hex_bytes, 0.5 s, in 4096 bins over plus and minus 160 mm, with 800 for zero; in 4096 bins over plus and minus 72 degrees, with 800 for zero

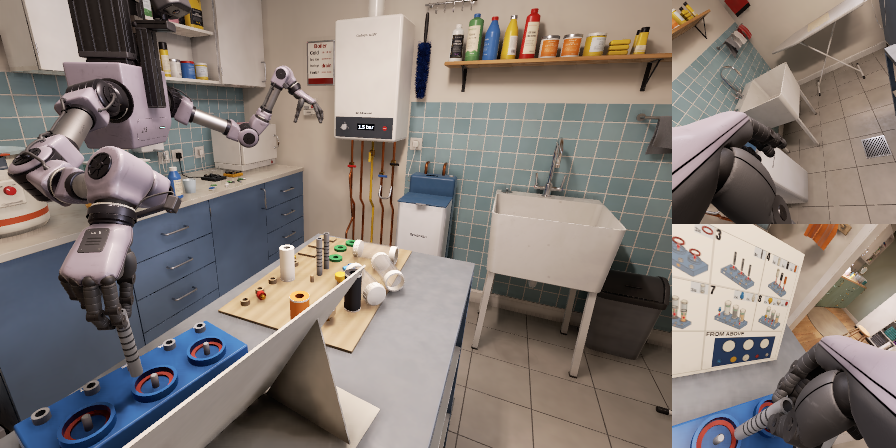R -321 306 443, 0 100 1, 10 1 -100, 8, tips 15 35 124, 22 60 125, 5 58 125, -12 43 56, -28 40 51. L -130 73 1671, 0 100 0, -100 0 0, 96, tips 15 12 123, 26 -105 124, 5 -106 125, -16 -106 122, -40 -102 103. Base. Camera 496, 0 33 94, 100 -1 0

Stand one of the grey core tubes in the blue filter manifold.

61DA948527FF802827FFF800800800800800800800800800800800800800800800800800800800800800000800800800800800800800800800800800800800800800800800800
